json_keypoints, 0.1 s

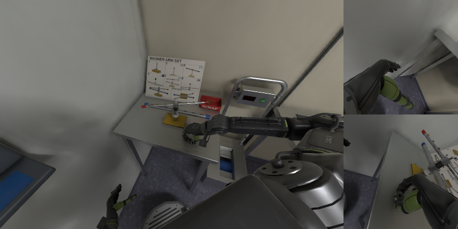R 363 -267 865, -1 0 -100, 88 47 -1, 25, tips 15 27 125, 24 66 125, 7 66 125, -10 40 66, -22 39 59. L 320 131 686, 51 -76 -41, -75 -62 23, 96, tips 15 12 123, 21 -106 124, 4 -106 125, -13 -107 122, -28 -104 102. Base. Head -24 45. Camera 93 -35 1415, 64 -29 -71, -41 -91 0
{"right": {"points": [364.1, -267.7, 985.4, 342.7, -277.8, 865.7, 382.4, -256.8, 865.2], "thumb": [15.1, 26.5, 124.6], "index": [23.8, 66.4, 125.4], "middle": [6.6, 66.4, 125.4], "ring": [-10.2, 40.3, 66.2], "little": [-21.5, 38.9, 59.3]}, "left": {"points": [259.2, 221.4, 735.0, 276.9, 94.3, 699.0, 363.5, 166.8, 672.6], "thumb": [15.1, 12.0, 123.1], "index": [21.1, -105.7, 124.2], "middle": [4.0, -106.2, 125.3], "ring": [-12.5, -106.9, 121.5], "little": [-28.1, -104.4, 102.2]}, "base": [0.0, 0.0, 0.000], "head": [-0.427, 0.792]}

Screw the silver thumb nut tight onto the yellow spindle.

{"right": {"points": [364.3, -267.7, 986.1, 349.1, -274.5, 866.3, 376.2, -260.2, 866.0], "thumb": [15.1, 30.4, 123.5], "index": [23.2, 65.0, 125.2], "middle": [6.6, 64.6, 124.8], "ring": [-10.3, 40.4, 66.5], "little": [-21.2, 38.9, 59.3]}, "left": {"points": [259.3, 221.3, 734.9, 277.0, 94.2, 699.0, 363.6, 166.6, 672.5]}, "base": [0.2, 0.0, 0.000], "head": [-0.425, 0.791]}
